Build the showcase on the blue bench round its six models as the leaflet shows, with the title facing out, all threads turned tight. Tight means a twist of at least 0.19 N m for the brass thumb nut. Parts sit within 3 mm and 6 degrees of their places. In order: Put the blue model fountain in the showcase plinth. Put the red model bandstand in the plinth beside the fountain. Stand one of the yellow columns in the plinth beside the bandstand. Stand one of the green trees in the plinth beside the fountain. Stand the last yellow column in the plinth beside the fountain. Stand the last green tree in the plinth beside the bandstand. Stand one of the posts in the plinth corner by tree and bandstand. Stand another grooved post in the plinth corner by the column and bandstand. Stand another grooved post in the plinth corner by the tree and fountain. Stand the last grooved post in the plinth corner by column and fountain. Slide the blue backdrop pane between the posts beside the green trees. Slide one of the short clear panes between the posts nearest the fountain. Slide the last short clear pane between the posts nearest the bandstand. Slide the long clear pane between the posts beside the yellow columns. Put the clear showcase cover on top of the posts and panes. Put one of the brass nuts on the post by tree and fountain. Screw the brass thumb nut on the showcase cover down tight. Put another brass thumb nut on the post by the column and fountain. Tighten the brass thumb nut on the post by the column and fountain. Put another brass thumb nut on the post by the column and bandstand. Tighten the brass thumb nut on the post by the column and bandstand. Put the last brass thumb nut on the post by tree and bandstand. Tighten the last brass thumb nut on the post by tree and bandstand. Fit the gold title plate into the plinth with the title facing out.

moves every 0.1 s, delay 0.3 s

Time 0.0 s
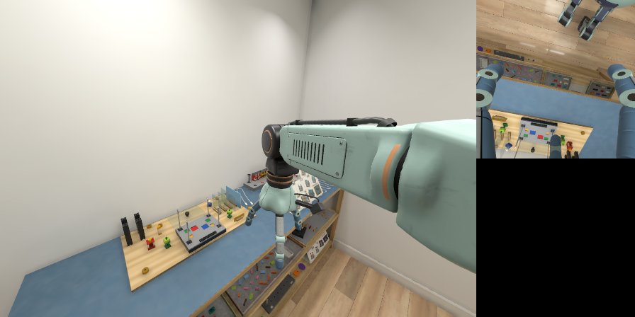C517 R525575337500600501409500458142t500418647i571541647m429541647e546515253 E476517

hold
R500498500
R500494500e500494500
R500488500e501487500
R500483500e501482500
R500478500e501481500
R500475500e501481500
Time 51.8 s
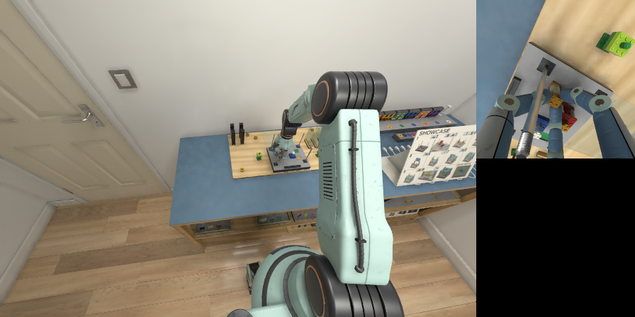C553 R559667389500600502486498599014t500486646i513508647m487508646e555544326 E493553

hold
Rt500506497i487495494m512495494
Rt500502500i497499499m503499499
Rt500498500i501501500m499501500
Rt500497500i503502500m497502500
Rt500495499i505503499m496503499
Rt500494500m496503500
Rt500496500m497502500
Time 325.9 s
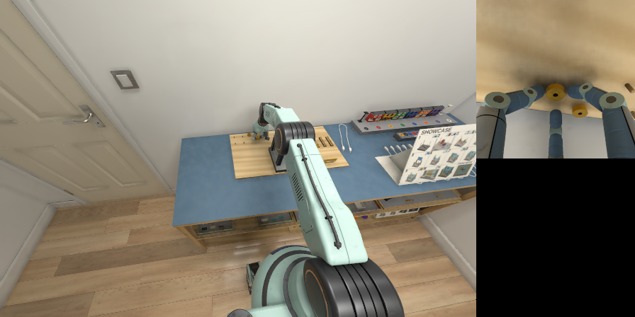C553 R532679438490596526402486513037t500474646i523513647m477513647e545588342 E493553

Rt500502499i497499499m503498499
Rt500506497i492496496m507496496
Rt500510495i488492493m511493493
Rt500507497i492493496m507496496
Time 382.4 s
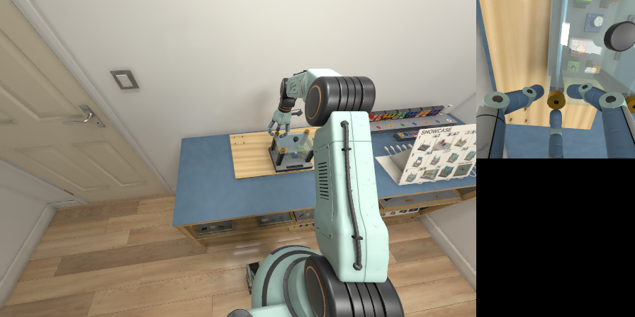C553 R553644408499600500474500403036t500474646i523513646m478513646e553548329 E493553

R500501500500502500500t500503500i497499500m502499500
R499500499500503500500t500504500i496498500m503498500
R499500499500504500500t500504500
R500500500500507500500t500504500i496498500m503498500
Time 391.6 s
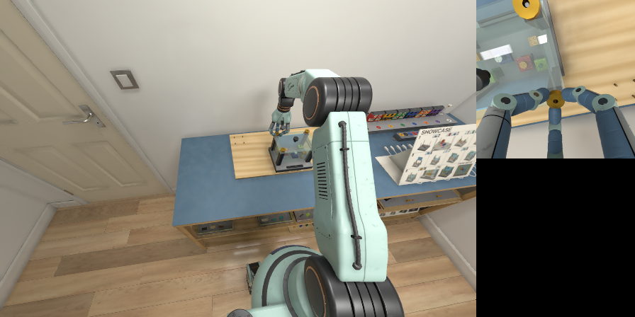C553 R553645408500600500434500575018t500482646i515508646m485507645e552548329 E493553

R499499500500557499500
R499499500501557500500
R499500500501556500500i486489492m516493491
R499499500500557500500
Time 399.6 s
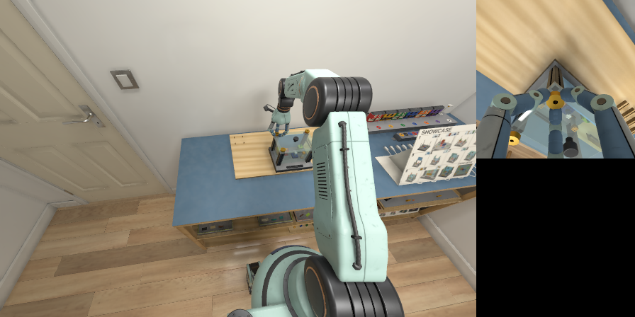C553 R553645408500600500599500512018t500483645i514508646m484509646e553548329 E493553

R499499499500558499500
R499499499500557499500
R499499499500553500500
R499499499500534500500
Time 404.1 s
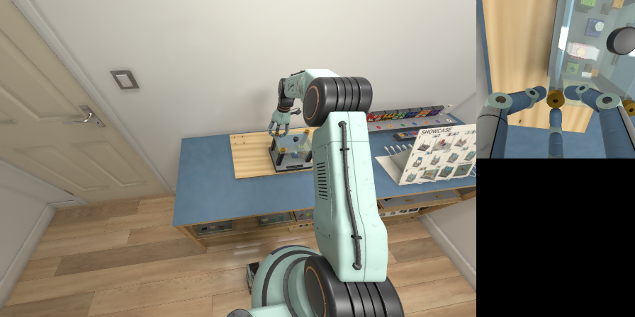C553 R553645408500600500477500403029t500477646i519511646m480512646e552548329 E493553

R500500500500513500500t500499500i499500500m504497500
R500500500500521500500t500502499i496498498m503498498
R500500500500536500500t500507497i489494495m509494495
R500500500500549500500t500510496i487493493m511493493
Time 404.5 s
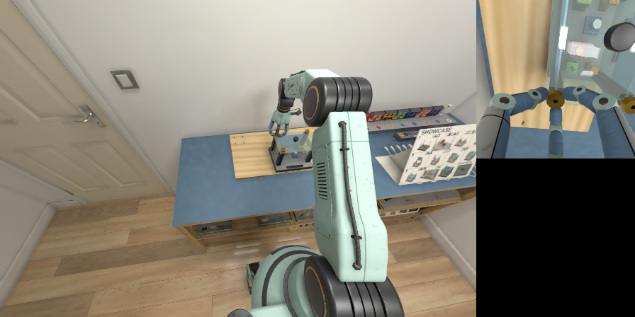C553 R553645408500600500469500405022t500481646i516509647m484510647e552548329 E493553

R500500500500556499500t500510496i486493493m511492494
R500500500500557499500t500511495i485493492m512492493
R500500500500557500500t500512494i484492491m514491492
R500499500501558500500t500513494i483491490m515491491
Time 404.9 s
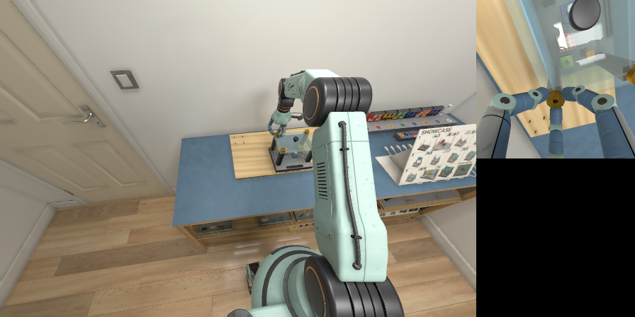C553 R553645408500600500421500439019t500482646i515508646m485509646e552548329 E493553

R500499500500557499500
R500499500500557500500
R500499500500558500500
R500499499500557500500
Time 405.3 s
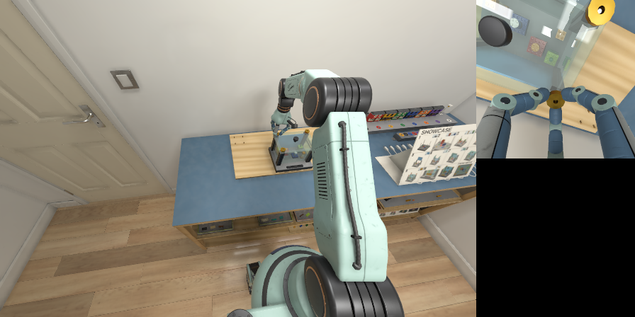C553 R553645408500600500402500520019t500482646i515508646m485509646e552548329 E493553

R500500500500557499500
R500499500500557499500
R500499500501557500500
R500499500501557500500
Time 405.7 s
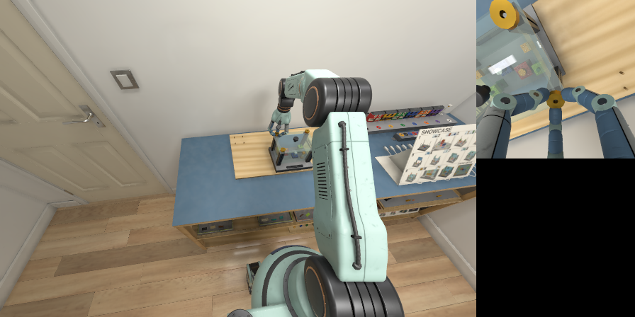C553 R553645408500600500453500588019t500482646i515508646m485508646e552548329 E493553

R500499500500558500500
R499500500500557500500
R500499500500556499500
R500499500500557499500
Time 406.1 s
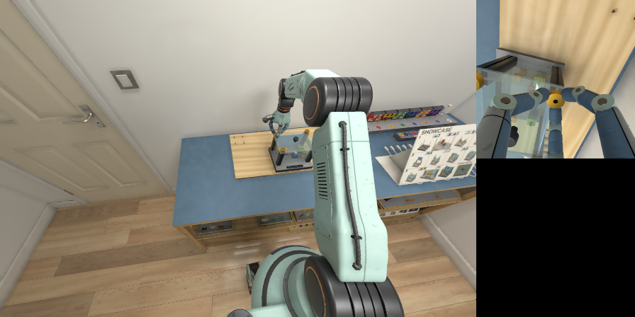C553 R553645408500600500536500593019t500482646i515508646m485508646e553548329 E493553

R500499500501557500500
R500499500501558500500i484490491m515492492
R500499500500558500500
R500499500500557499500
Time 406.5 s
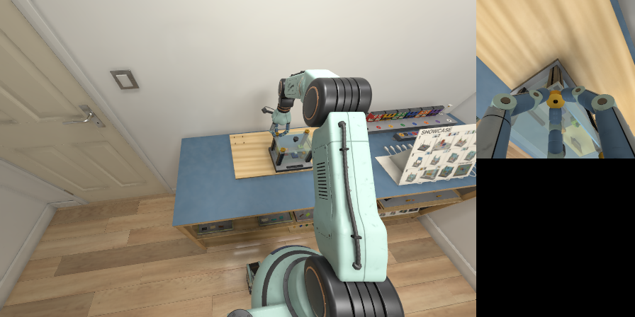C553 R553645408500600500594500534019t500482646i515508646m485508646e553547329 E493553

R500499500500558499500
R500499500500558500500
R500500500500557500500
R500500500500553499500
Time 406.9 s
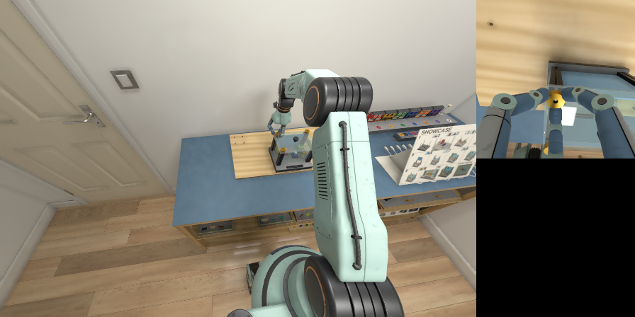C553 R553645408500600500587500451019t500482646i515508646m485509646e553548329 E493553

R500499500500534499500
R500499500500512500500
hold
hold
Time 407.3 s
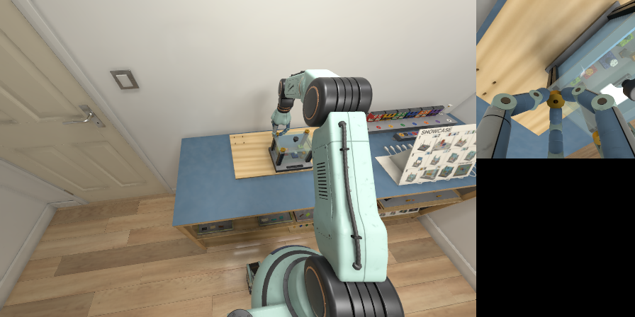C553 R553645408500600500526500403019t500482646i515508646m485509646e552548329 E493553

hold
hold
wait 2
R500499500500499500500t500506497i491495495m508496496
R500499500500494500500t500499500i499500500m501500500
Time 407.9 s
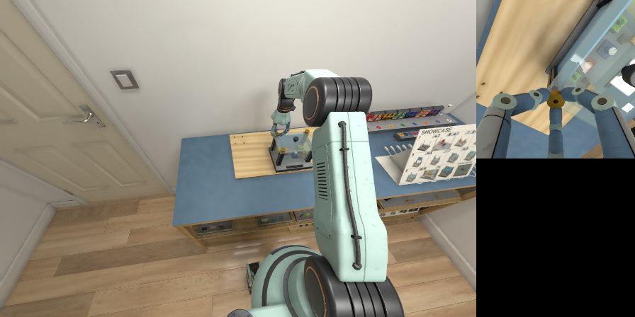C553 R553645408500600500521500402019t500483646i515508646m485509646e552548329 E493553

R500499500500475500500t500498500i502501500m498501500
R500499500500455500500t500497500i503501500m497502500
R500499500500446501500
R500500500500445501500
R501500500500445500500
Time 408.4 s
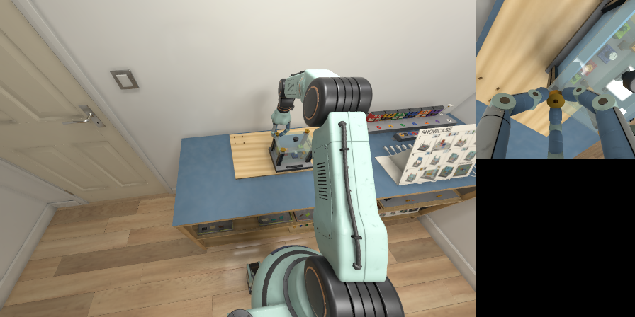C553 R553645408500600500546500411023t500481646i516510647m483509646e552547329 E493553

R500500500500445500500t500499500i502501500m499500500
R500500500500444500500
R500500500500445500500m499500500
R500500500499446500500t500499500
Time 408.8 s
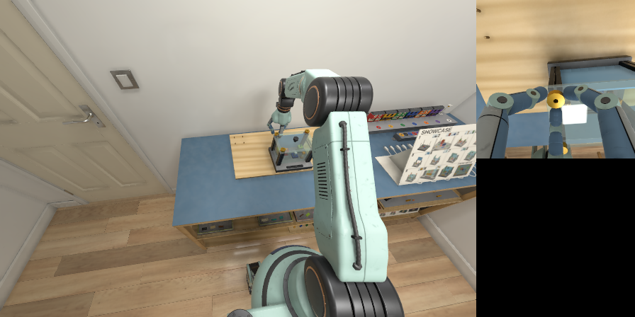C553 R553645408500600500596500474026t500479646i518510646m482511646e553547329 E493553

R500500500499446500500
R500500500500446501500m499501500
R500500500500445501500
R500500500500444500500
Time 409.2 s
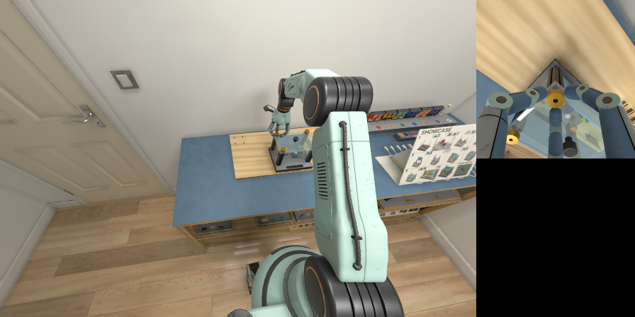C553 R553645408500600500585500553029t500478646i520511646m481511646e552548329 E493553

R500500500500444500500
R500500500499445500500
R500500500499445500500t500500501
R500500500500445500500
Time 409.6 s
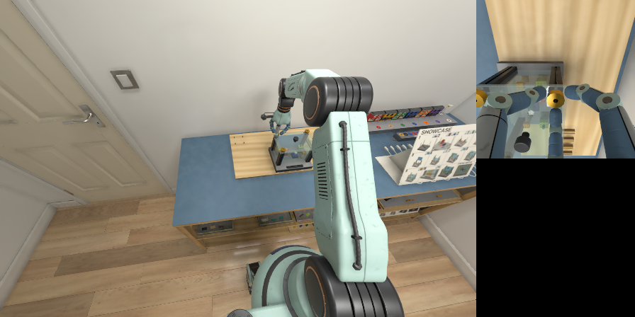C553 R553645408500600500518500598030t500477646i520511646m480512646e553547329 E493553

R500500500500445501500
R500500500500445501500
R500500500500445500500
R500500500500445500500
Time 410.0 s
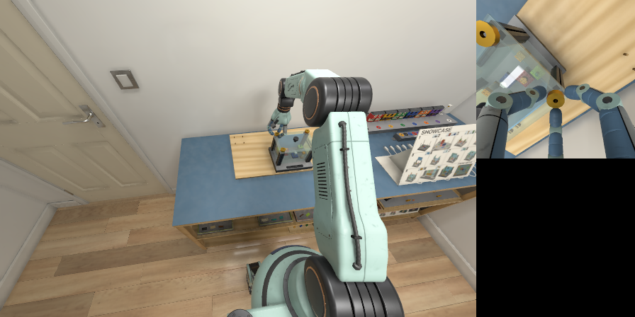C553 R553645408500600500440500580030t500477647i520511646m480512646e553547329 E493553

R500500500500444500500
R500500500500445500500
R500500500500446500500
R500500500500445500500
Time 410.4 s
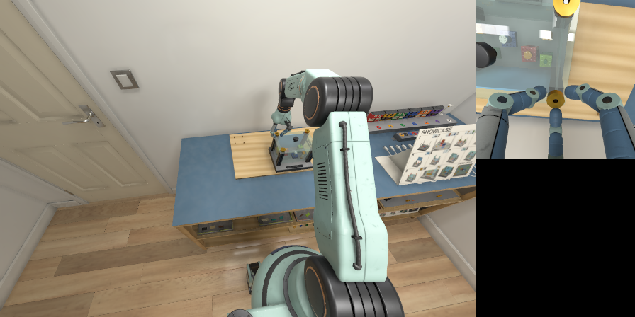C553 R553645408500600500400500509030t500477647i520511646m480512646e553547329 E493553

R500500500500445500500
R500500500500445500500
R500500500500448500500
R500500500500468500500
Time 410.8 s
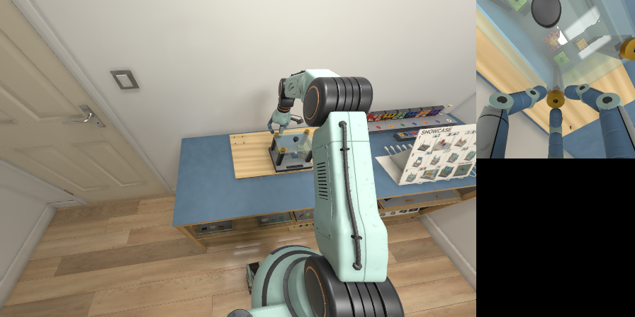C553 R553645408500600500426500433030t500477647i520511646m480512646e553547329 E493553

R500500500500489500500
hold
hold
hold
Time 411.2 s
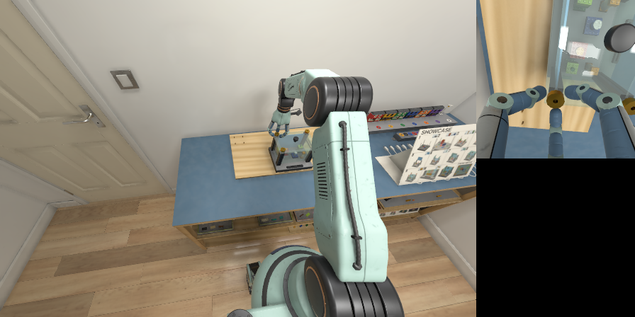C553 R553645408500600500477500403030t500477647i520511646m480512646e552547329 E493553

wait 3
R500501500500501500500t500506500i496498500m503498500
R500501500500502500500
R499500500500504500500t500506499i496498500m503498500
R499500500500507500500t500501499i495498500m504498500
R500500500500513500500i499500500m504498500
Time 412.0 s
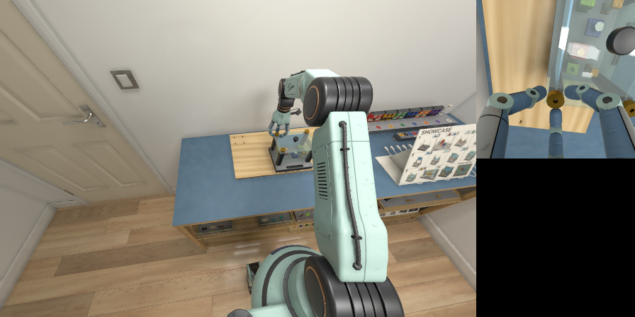C553 R553645408500600500476500403026t500480647i519510647m481511646e552547329 E493553

R500500500500521500500m499500500
R500500500500536500500t500510496i489494494m508494495
R500500500500550500500t500516493i481489489m516489490
R500500500500556500500t500514494i483491491m515491492
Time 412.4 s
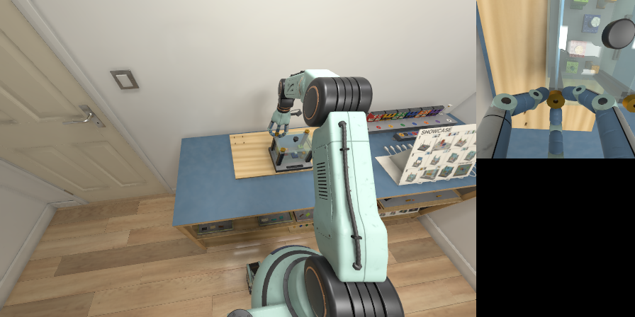C553 R553645408500600500461500408022t500481647i517509647m484510647e552548329 E493553

R500500499500558500500t500515493i481489489m517491491
R500500499500557500500t500517492i479488487m519490489
R500500499500557500500t500519490i477486485m521489487
R499500500500558499500t500521489i475485483m523488485
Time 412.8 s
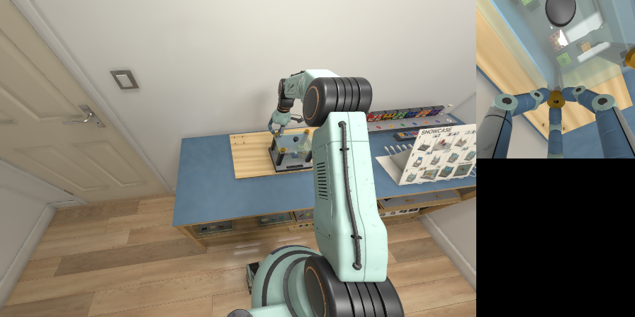C553 R553645408500600500409500459018t500483646i515509646m485508645e553548329 E493553

R499500500500559499500
R499499500500557500500
R499499500500558500500i475484482
R499500500500558500500
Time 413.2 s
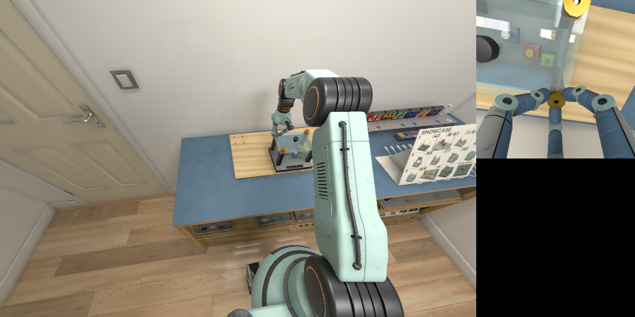C553 R553645408501600500410501543018t500484646i515509646m486508645e552548329 E493553

R499500500501557500500
R499499500501557500500
R499499500500557500500
R499499501500558500500
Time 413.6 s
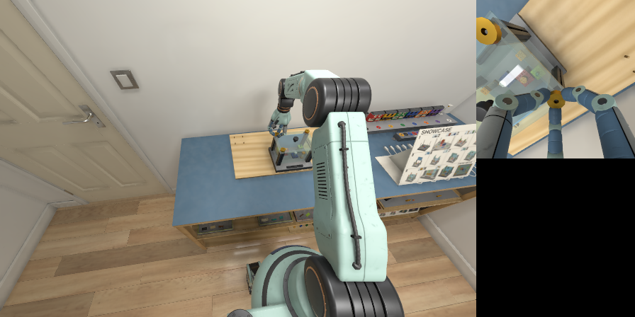C553 R553645408500600500475500597017t500484646i515508646m486508645e552548329 E493553

R499499501500556499500m524489485
R499499501501546499500
R500500501501535500500
R500499501500529500500
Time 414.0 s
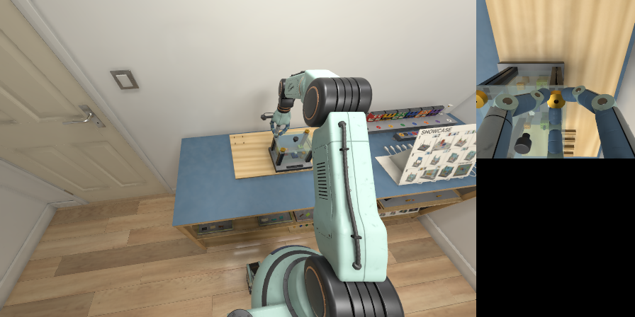C553 R553645408500600499557501582017t500484646i515508646m486508645e552548329 E493553

R500499501500528500500
R500499501501528500500t500518491i477486485m520491488
R500499501501527499500t500519489i476485483m522490486
R500499501500528499500t500520489i475484482m523489485
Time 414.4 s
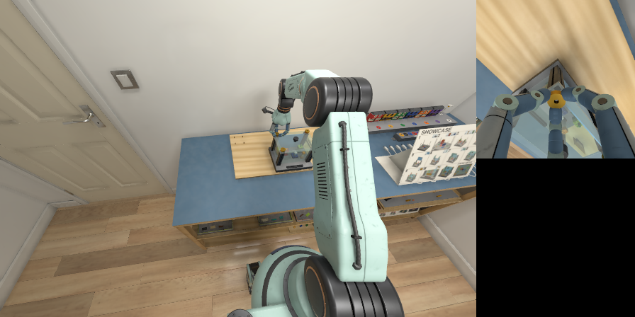C553 R553645408500600499591500541017t500484646i515508646m486508645e553548329 E493553

R500500501500528500500
R501499501500528500500
R501499501500528500500
R501500501500528500500
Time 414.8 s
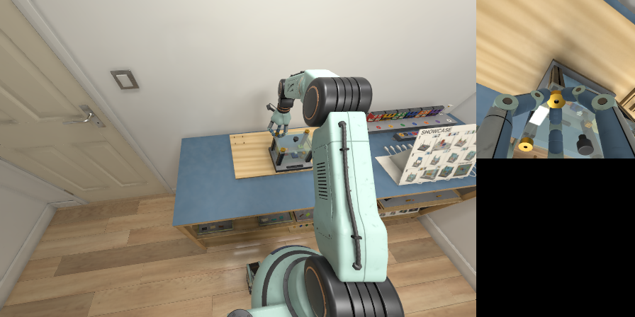C553 R553645408500600500600500501017t500484646i515508646m486508645e553548329 E493553

R501499501500528500500
R501499501500528499500
R501499500500528499500
R501499500501528500500
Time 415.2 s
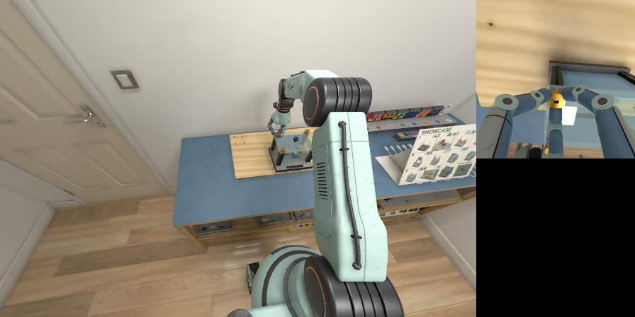C553 R553645408499600500591500459017t500484646i516508646m486509645e553548329 E493553

R501500500501528500500i473488482m521485485
R501499500500527500500i472491483m520483485
R500499500499527499500i472493484m519481486
R500499499500528499500i472494484m518480486
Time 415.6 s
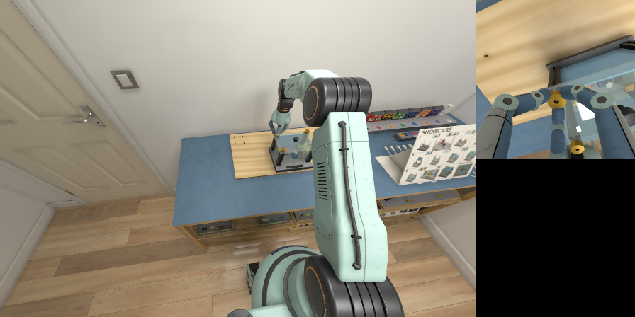C553 R553645408500600501566501425017t500484646i517504645m488513645e553548329 E493553

R500499499500526500500i471495484m517479486
R500499499500517500500i471496484m517478485
hold
R500499499i470498484m516476485
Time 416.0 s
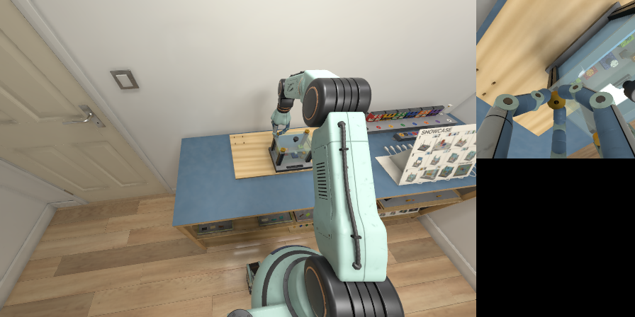C553 R553645408500600500531500405017t500485646i517502645m489513645e553548329 E493553

hold
Rt500515492i477495488m515483489
Rt500505498i492499497m505494497
R500499499500499500500t500499500i501500500m500501500
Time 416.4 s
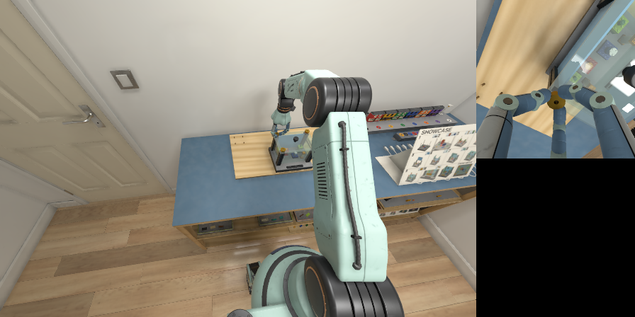C553 R553645408500600500521500402017t500485646i516503645m489513645e552548329 E493553

R500499499500498500500t500497500i503502500m497502500
R500500500500494500500t500496500i503502500m496502500
R500500500500477500500
R500500500500459500500i501502500m499500500
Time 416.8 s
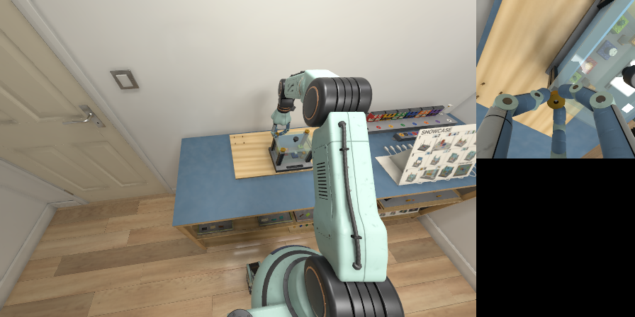C553 R553645408500600500523500403021t500482646i518503646m488514645e553548329 E493553

R500500500500450500500t500498500i500504500m498498501
R500500500500449500500i500505501m497497501
R500500500499449501500i500505501m496497501
R500500500499452501500t500499500
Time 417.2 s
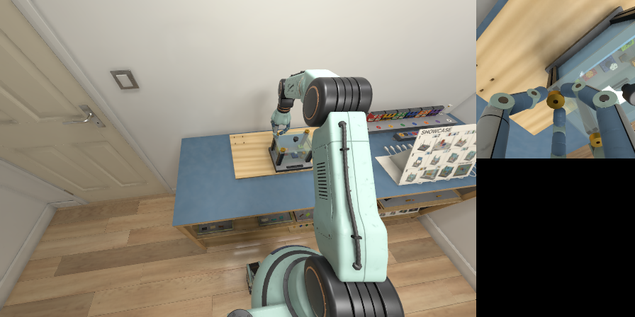C553 R553645408500600500562500421026t500479646i520505646m485515645e552548329 E493553

R500500500500470500500i500502500
R500500500500489500500
Ri500501500m499500500
hold
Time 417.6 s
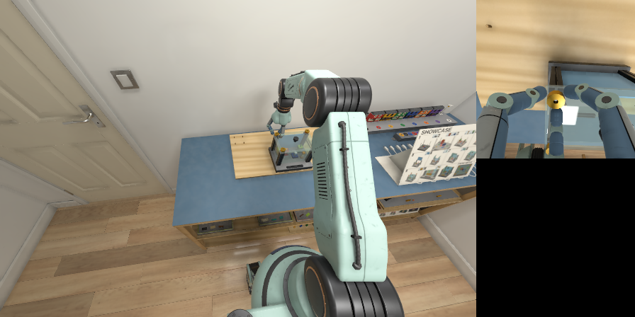C553 R553645408500600500598500480029t500478646i520510647m481512646e552548329 E493553

Rt500504500i496498500m504497500
Rm504497500
R500500500500501500500t500504500i496498500
R500500500500502500500t500504500i495498500m504497500
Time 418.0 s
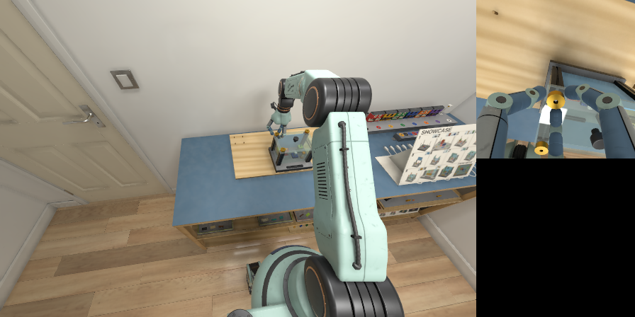C553 R553645408500600500599500484028t500478646i519511647m481511646e553548329 E493553

R500500500500503500500t500500501i499500500m501500500
R500500500500506500500t500507497i490495495m510494495
R500500500500509500500t500515492i480489488m520488488
R500500500500512500500t500521488i474486482m526484482
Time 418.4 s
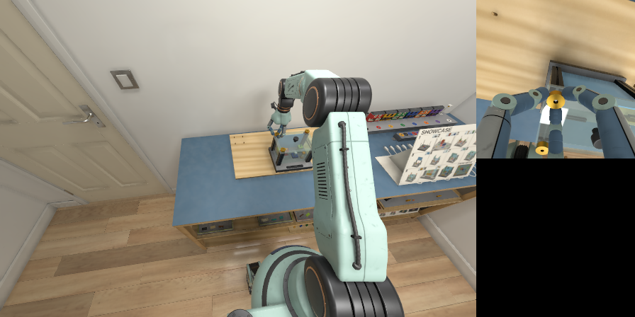C553 R553645408500600500598500482022t500481647i516509647m484509647e553548329 E493553

R500499500501515500500t500514492i481491488m518488488
R500499500501517500500t500513494i481493490m517488489
R500499500500518500500t500513493i479494489m517487488
R500499500500518500500t500515492i476493486m519484486
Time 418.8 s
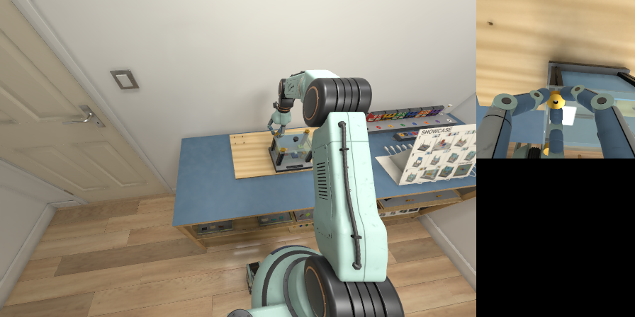C553 R553645408500600500594500465018t500483645i516506646m487510646e553548329 E493553

R500499500500517499500t500517490i473493484m520482484
R500499500500517499500t500518490i471494483m520480483
R500499500500516500500i471496483m519478483
R501499500500513500500i470496483m519477483
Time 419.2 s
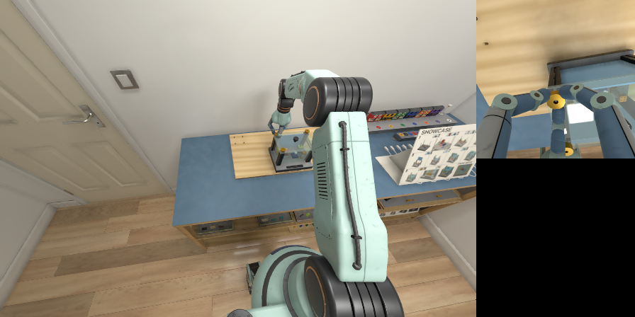C553 R553645408500600500581500441018t500484645i517503645m488512646e552548329 E493553

R501499500500509500500
R500499499500507500500i470498484m518476483
R500499499500506500500
R500499499500506500500i469499484m517475483
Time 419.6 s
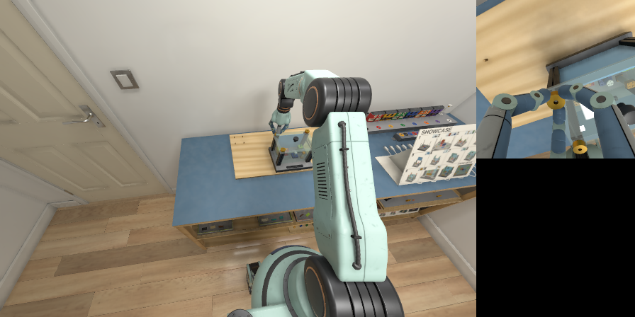C553 R553646408500600500569500427017t500484645i517503645m489513645e553548329 E493553

R500500500500499500500
Ri469501484m517474483
hold
Ri469501483m517473482
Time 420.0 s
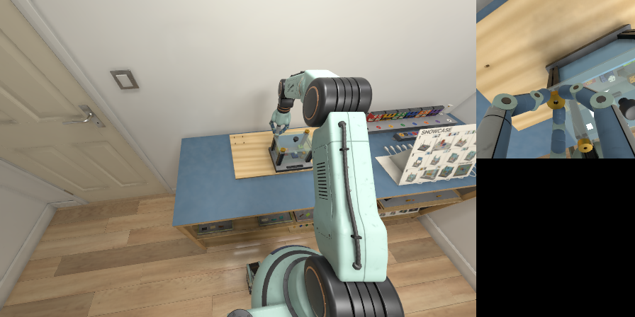C553 R553646408500600500566500424017t500484645i516503645m488512646e553548329 E493553

hold
Rt501514493i474499487m516478486
Rt500506497i491498496m507492496
Rt500499500i501499500m500501500
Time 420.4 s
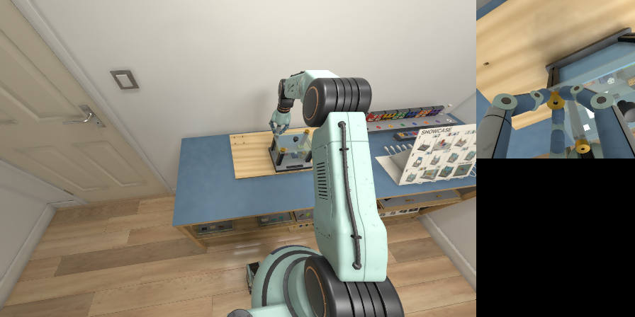C553 R553646408500600500567500426017t500484645i515506645m487511646e552548329 E493553

Rt500497500i503501500m498502500
Rt500495500i503503500m496502500
Rt500494500i504506500m493501500
Rt500495501i503507501m493500501
Ri502505501m495499501
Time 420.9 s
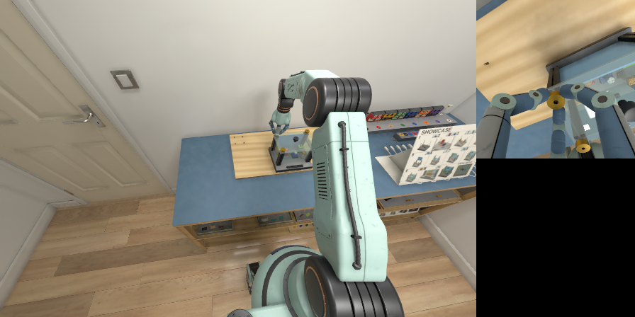C553 R553645408500600500566500425023t500481645i519505646m486514646e553548329 E493553

R500499500m497499501
R500493500i501502500m497499500
R500487500i500501500m498499500
R500490500m499500500
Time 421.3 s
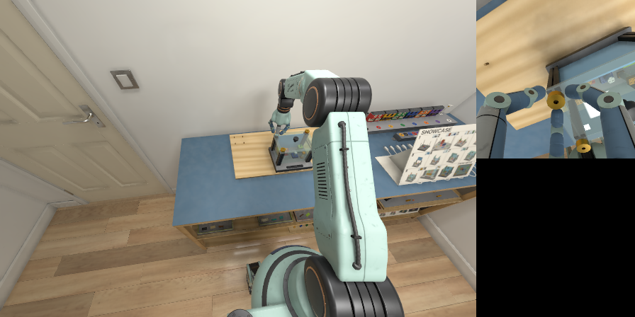C553 R553645408500600500566500425033t500476646i521511646m480513646e553548329 E493553

hold
R500499500
hold
hold
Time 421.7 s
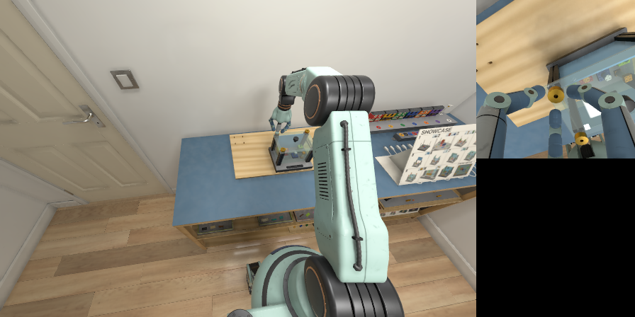C553 R553642408500600500566500425034t500475646i522513646m478512647e553546328 E493553

hold
R506491499500495500500t500504500i496498500m504498500
R513483497500489500500
R523485495500480500500t500502500i498499500m502499500
